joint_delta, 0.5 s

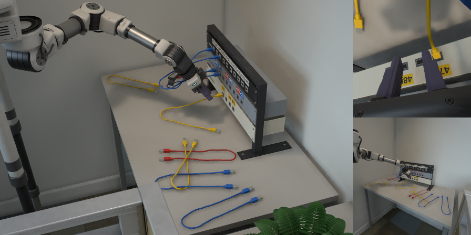R joints -51 89 106 101 122 49 129, 863 -15 113, 56 -13 -82, 22 97 0, 28. Torso joints 681. Base. Camera 298 -1448 1111, 23 78 -58, 95 -31 -4

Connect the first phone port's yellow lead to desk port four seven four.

R520486555498410379743500 T502
